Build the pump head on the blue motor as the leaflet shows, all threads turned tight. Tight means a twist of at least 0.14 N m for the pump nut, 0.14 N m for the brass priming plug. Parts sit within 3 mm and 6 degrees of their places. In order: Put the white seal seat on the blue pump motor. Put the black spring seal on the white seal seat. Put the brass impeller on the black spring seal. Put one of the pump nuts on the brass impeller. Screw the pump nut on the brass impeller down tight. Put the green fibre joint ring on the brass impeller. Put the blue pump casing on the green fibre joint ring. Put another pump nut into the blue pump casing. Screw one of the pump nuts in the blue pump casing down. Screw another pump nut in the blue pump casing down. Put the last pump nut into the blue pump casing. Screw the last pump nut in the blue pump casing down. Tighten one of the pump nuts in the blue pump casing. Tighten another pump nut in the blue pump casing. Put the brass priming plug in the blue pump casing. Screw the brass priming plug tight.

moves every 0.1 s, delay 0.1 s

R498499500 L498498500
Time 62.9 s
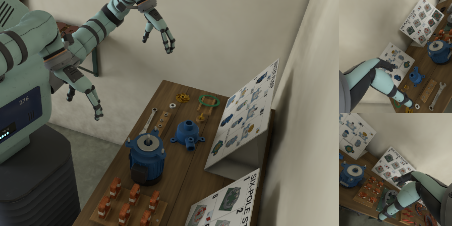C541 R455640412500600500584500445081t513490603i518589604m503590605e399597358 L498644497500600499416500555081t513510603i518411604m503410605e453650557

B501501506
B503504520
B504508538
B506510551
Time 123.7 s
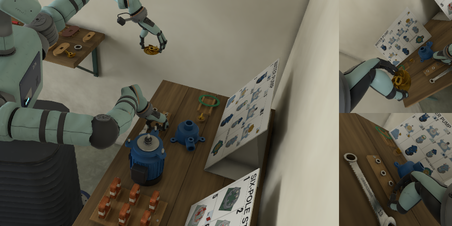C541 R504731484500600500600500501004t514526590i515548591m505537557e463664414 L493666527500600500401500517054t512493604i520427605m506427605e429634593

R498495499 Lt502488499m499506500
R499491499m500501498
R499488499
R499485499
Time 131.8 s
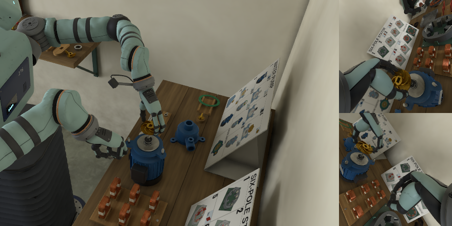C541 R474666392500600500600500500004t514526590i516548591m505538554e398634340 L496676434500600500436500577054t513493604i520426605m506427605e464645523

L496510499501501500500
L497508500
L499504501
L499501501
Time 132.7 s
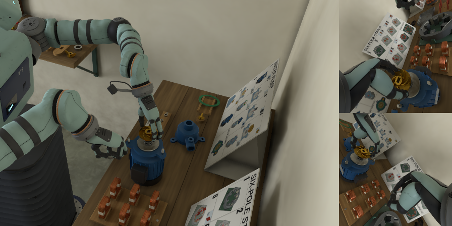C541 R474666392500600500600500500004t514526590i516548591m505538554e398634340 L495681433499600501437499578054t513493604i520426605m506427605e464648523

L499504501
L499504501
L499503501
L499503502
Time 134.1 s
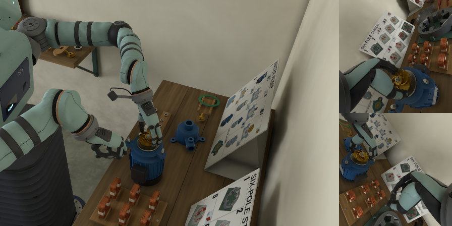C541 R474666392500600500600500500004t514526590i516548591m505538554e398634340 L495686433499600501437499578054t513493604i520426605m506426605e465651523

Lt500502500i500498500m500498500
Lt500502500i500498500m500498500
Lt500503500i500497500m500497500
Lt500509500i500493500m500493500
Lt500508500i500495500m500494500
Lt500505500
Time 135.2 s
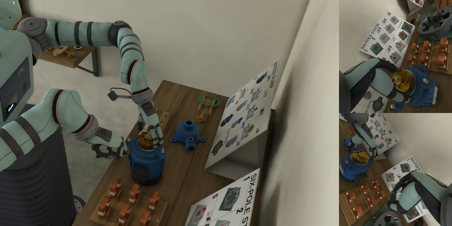C541 R474666392500600500600500500004t514526590i516548591m505538554e398634340 L495683434499600501437499578072t513503604i520418605m505418605e464649523

L497455516
R499498503 L496462526500499500500
R505498513500496500500 L497473540500494500500
R513498525500492500500 L497484551500489500500
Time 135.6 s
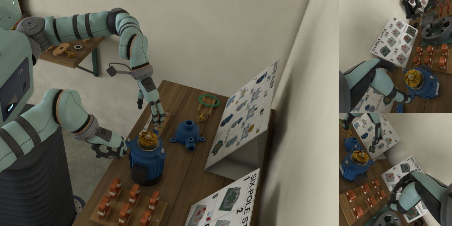C541 R474665394500600500600500502004t514526590i516548591m505538554e400634341 L494667445500600501434499575072t513503604i520418605m505418605e462639533

R520498537500492500500 L497493556500487500500
R525498546500492500500 L496498557500487501500
R526499549500491499500 L496499556500487501500
R525501548500491499500 L496499556500487500500
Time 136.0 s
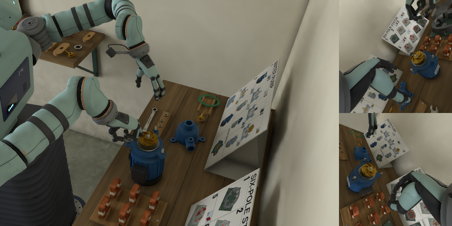C541 R485666413499600500599501516004t514526590i516548591m505538554e417635351 L493665469500600500421500561072t513503604i520418605m505418605e455637554

R525505547500491499500 L495499556500487500500
R523511544501491499500 L494499556500487501500
R516521532501491499500 L495499556501486501500
R509527518500492499500 L496499554501486501500
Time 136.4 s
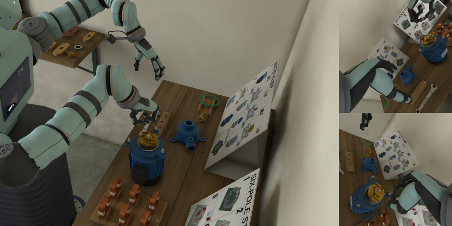C541 R495672431499600499596501529004t514526590i516548591m505538554e431639363 L491665494500600499410501544072t513503604i520418605m505418605e442635572

R504521507501495499500i500497499 L496499547501487501500
R500512501 L496499538500488500500
R498505498 L497499522500492500500
hold
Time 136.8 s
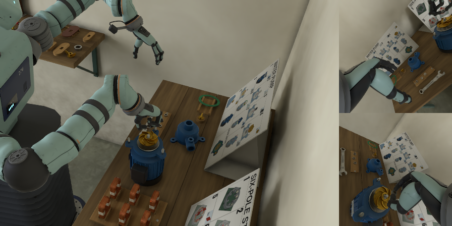C541 R496678433500600500594500534004t514526590i515548591m505538554e433644363 L490665510500600499404501528072t513503604i520418605m505418605e431635582

hold
R500500499 L499499499501500500500
hold
hold
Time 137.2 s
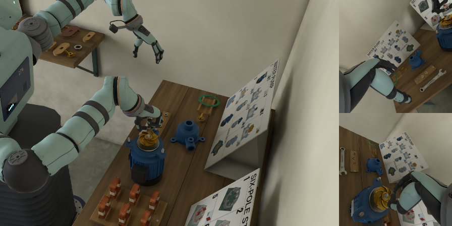C541 R496679433500600500594500533004t514526590i515548591m505538554e433644363 L490666510500600500404500528072t513503604i520418605m505418605e431635582

hold
hold
hold
R498498499t501504499i501496498 L499499498
L499499497
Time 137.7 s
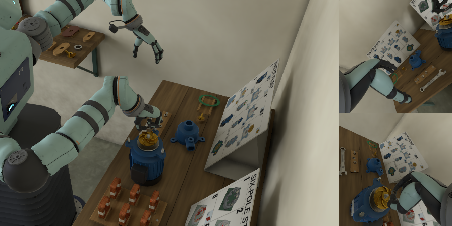C541 R496679433500600500594500533004t514526590i515548591m505538554e433644363 L490665510500600500404500528072t513503604i520418605m505418605e432635582

hold
hold
R500507499500500499500 L499498500
R501515500500500498500
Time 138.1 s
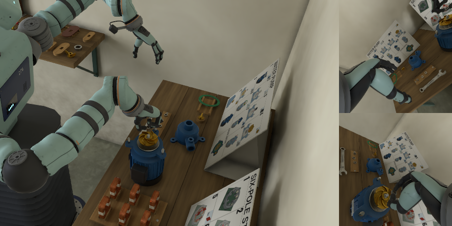C541 R496679433500600500594500533004t514527591i516548591m505538554e433645363 L490666510500600500404500528072t513503604i520418605m505418605e432635582

R500512500
R499506499
hold
hold
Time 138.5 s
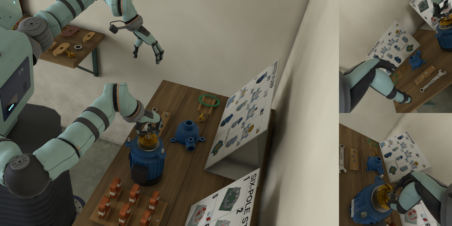C541 R497684433501600500594499533004t515527591i516548591m505538554e433647363 L490666510500600500404500528072t513503604i520418605m505418605e432635582

hold
R499500500
R499502500
R499503500
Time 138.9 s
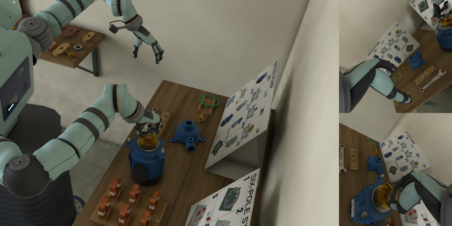C541 R497685433501600500594499533004t515527591i516548591m505538554e433648363 L490666510500600500404500528072t513503604i520418605m505418605e432635582

R498504500
R498503500
hold
hold
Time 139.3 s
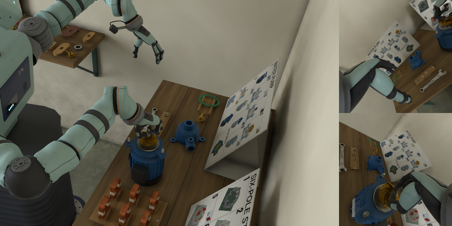C541 R496686433501600500594499533005t514526591i515549592m505538554e433648362 L490666510500600500404500528072t513503604i520418605m505418605e432635582

Rt500503499i500497499
Rt500501500i500499500
Rt500499500i500501500
Rt500498500
Rt500498500i500502500
Rt500497500i500503500
Rt500495500i499507500m500500501
Rt499490500i498511500m500499504
Rt498486501i498516500m500500505
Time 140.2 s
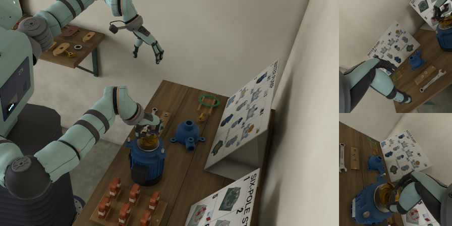C541 R496687433501600500594499533015t514520591i515556592m505537555e433649362 L490666510500600500404500528072t513503604i520418605m505418605e432635582

R500498500t499485505i498518505m500500505
R506495502t500487510i499519511m500500505
R512492504500500501500t500485512i499518512
R515493504t501484508i500517506
